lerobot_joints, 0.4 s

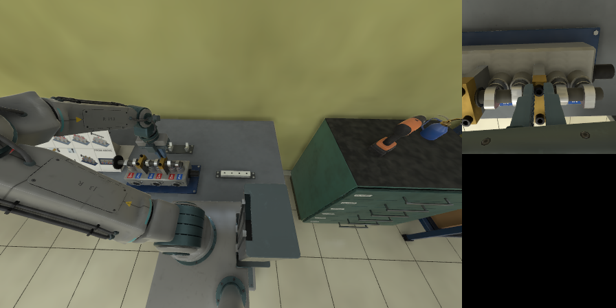R joints 0 35 -73 128 46 51 164, 250 -322 193, 0 0 -100, -100 -5 0, 11. Torso joints 605. Base. Head -89 54. Camera -75 78 766, 1 -58 -81, -100 -2 0
{"j1.pos": 0.2, "j2.pos": 35.5, "j3.pos": -73.3, "j4.pos": 128.3, "j5.pos": 46.2, "j6.pos": 50.6, "j7.pos": 163.7, "grip.pos": 10, "t1.pos": 604.8, "forward.pos": 0.0, "left.pos": 0.0, "turn_left.pos": 0.0, "pan.pos": -88.7, "tilt.pos": 54.3}

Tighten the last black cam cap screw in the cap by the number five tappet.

{"j1.pos": 0.5, "j2.pos": 35.5, "j3.pos": -73.1, "j4.pos": 128.4, "j5.pos": 46.3, "j6.pos": 50.5, "j7.pos": 163.4, "grip.pos": 36, "t1.pos": 604.7, "forward.pos": 0.1, "left.pos": 0.0, "turn_left.pos": 0.0, "pan.pos": -88.6, "tilt.pos": 54.3}
